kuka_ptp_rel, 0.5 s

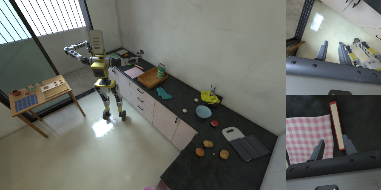R joints 82 63 -88 66 101 -75 -54, 517 -442 127, 15 21 -97, 81 -59 -1, 50. L joints 131 66 -119 113 105 -83 15, 414 289 280, 15 -8 -99, -47 -88 0, 30. Torso joints 480. Base. Camera -1325 -648 1217, 69 5 -72, 8 -100 0

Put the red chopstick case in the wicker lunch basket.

R: PTP_REL {A1 -2.90, A2 -4.53, A3 0.43, A4 -8.66, A5 1.15, A6 1.47, A7 -5.12}
